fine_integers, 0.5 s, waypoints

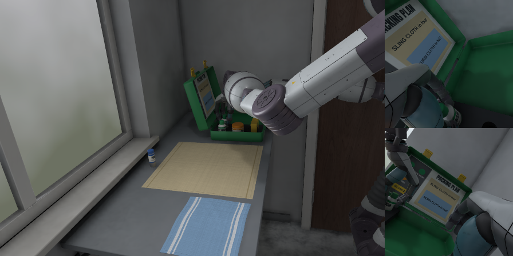R 475 -494 115, 62 -5 -79, 78 -7 62, 55, tips 21 20 153, 30 96 155, 6 96 154. L 656 -312 68, 1 -1 -100, -71 70 -2, 26, tips 21 -34 153, 29 -80 155, 5 -80 154. Base. Camera 355 994 560, 32 -87 -36, -95 -31 -9
47521,-49402,11494,19037,17497,6043,5521,2123,2020,15345,2969,9563,15470,571,9598,15443,65589,-31216,6776,-12058,28923,-257,2574,2090,-3383,15275,2890,-8038,15490,508,-7956,15427,0,0,0

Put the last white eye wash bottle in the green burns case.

47515,-49400,11481,19042,17511,6022,5570,2141,2006,15345,2973,9535,15466,584,9566,15445,65488,-31155,5577,-12052,28918,-254,1084,2516,-6884,13974,2880,-5540,14595,599,-6812,15006,-2,0,0
